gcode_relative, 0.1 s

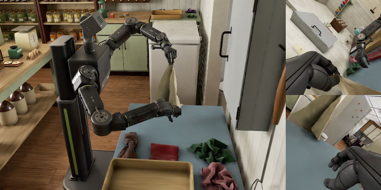R 540 -190 849, 14 24 -96, 45 85 28, 25, tips 12 21 105, 20 58 106, 5 58 105, -8 34 55, -18 33 50. L 510 107 1050, 22 -48 -85, -35 77 -53, 0, tips 13 -36 103, 19 -45 105, 5 -45 104, -9 -36 47, -18 -35 42. Base. Camera 561 -1469 1675, -13 87 -47, 99 13 -3

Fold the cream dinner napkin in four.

T1 G91 G1 X-5.4 Y-2.6 Z0.6 A-0.7 B0.2 C0.0 S25.5
T2 G91 G1 X-3.9 Y-13.3 Z0.6 A0.0 B0.0 C0.1 S0.0
